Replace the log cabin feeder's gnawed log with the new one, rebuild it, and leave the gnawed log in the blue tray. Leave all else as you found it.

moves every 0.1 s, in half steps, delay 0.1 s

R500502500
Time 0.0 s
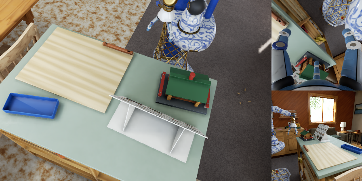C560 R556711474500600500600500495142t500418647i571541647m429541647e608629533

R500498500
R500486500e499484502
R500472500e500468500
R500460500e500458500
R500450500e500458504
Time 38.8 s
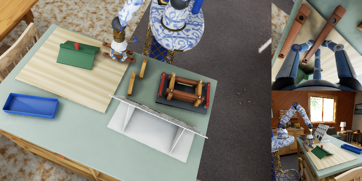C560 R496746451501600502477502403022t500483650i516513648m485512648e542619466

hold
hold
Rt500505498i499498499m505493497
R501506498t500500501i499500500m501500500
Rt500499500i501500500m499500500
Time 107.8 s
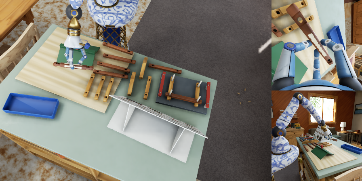C560 R436720411493581442409471471025t500478644i518510650m483509645e463614503

R423520433496500502500
R423520433495502501500
R422522435
R423522433496502500500
R423522433495502501500
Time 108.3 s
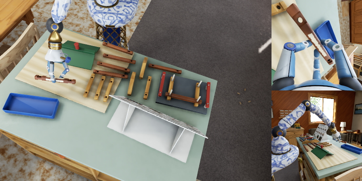C560 R415725394492580440409470472025t500478644i518510650m483509645e455629488

R421524434495502501500
R421524434495502501500
R422526435493502500500
R430526441
R441526450495500501500
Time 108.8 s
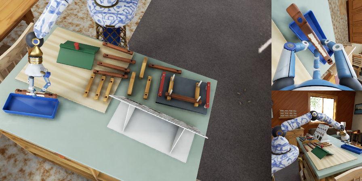C560 R395731376491578438408469474025t500478644i518510650m483509645e445653477

R465524468
R486522488
R498512496
hold
R501504498
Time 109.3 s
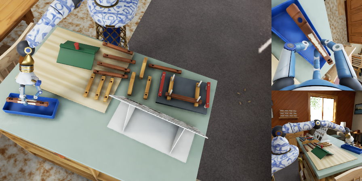C560 R387737370491577437409468475025t500478644i518510650m483509645e437670475

hold
R501502498497502501500
R502506489492502502500
R504514481485500503500
R505524475477500503500
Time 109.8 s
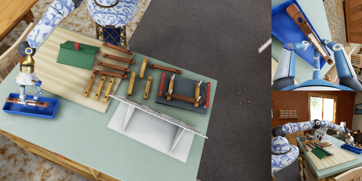C560 R387737368490575434409467476025t500478644i518510650m483509645e438670475

R503530474476500505500
R501536482484500504500
R500538493
R500534500
R501522498
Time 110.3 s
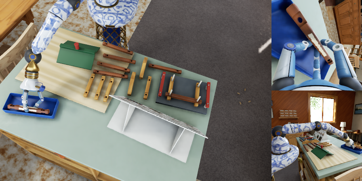C560 R387745364488564424410461481025t500478644i518510650m483509645e435675475

R501512498
hold
hold
Rt500500501i494497498m499501501
R502502501t500500501i499500500m501500500
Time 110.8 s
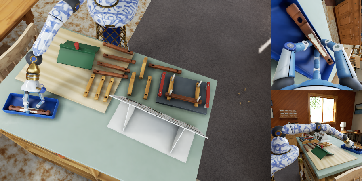C560 R387748363488564424410461481025t500478644i518510650m483509645e434677475

R501500503t500499500i501500500m500501500
R501498503t500498499i502501499m499501499
R502496504t500497499m498502499
R502496504t500497500i502501499m497502500
R503488511t500490501i508505498m492505501
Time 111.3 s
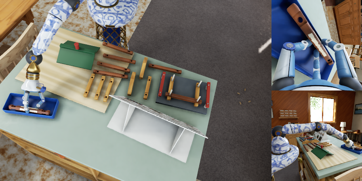C560 R387747364488564424410461482030t500476644i520511650m481510645e434675476

R503476515t500490502i510506498m492506502
R503458518i508505498m493505501
R506444522t500498501i503502499e512428511
R505446547510496503500t500502500e516412521
R502458577517492507500t500502500e513404530
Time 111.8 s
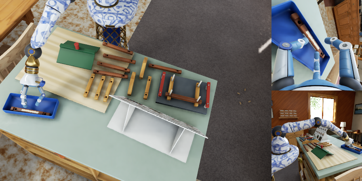C560 R388738368488564424410461482051t500465646i529517647m472516646e434662478

R499476598521488507500
R497490609523486508500
R497498614525486509500
R499500615526486508500
R499502615527484506500
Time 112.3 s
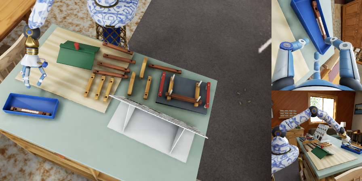C560 R387731394489575434416458466050t500467646i529517647m472516646e435639489

R500502613527484506500
R497502614526484508500
R497504614524484507500
R497504614525484505500
R497504614526484503500
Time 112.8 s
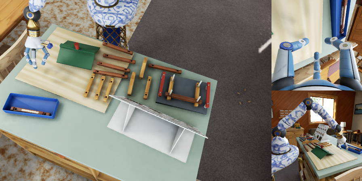C560 R387731424492586450424462447050t500467646i529517647m472516646e438626500

R499504615526484503500
R497506614526482503500e517474523
R495506613524482502500e516476521
R496506611524482502500e512478523
R497506614525484501500
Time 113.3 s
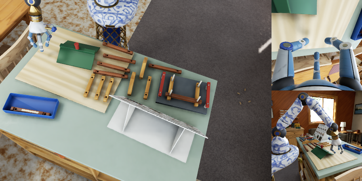C560 R387731455495594467436472429050t500467646i529517647m472516646e441618508

R497506614525484501500
R497504614523482500500
R495506613523480500500
R495506613523482500500
R496506611524482498500
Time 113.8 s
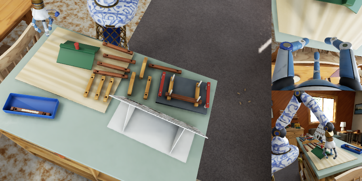C560 R386732486498599486449487415050t500467646i529517647m472516646e442613515

R497506606523482497500
R498506596520484498500
R498504568514490499500
R499504538510494499500
R499504518
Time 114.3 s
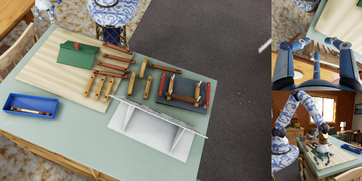C560 R386733511501600501461502408050t500467646i529517647m472516646e441611520

hold
hold
hold
R501502498502500501500
B502504500
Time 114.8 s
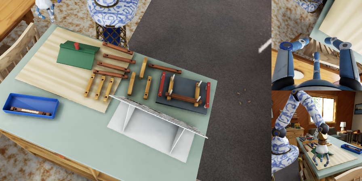C560 R386733514502600504462504407050t500467646i529517647m472516646e440612520

B504512500
B508521500
B511529500
B514536499
B517543499
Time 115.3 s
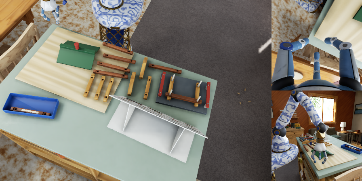C560 R396733509501600504462505407050t500467646i529517647m472516646e449612516

B519550499
B521555499
B523560499
B524563500
B525565500
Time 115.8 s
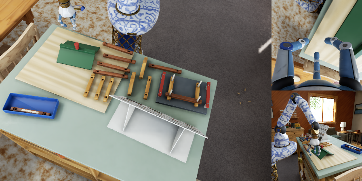C560 R424733497501600504462505408050t500467646i529517647m472516646e475612505

R499502502 B525566499
B525566499
B525565499
B524562499
B522558499
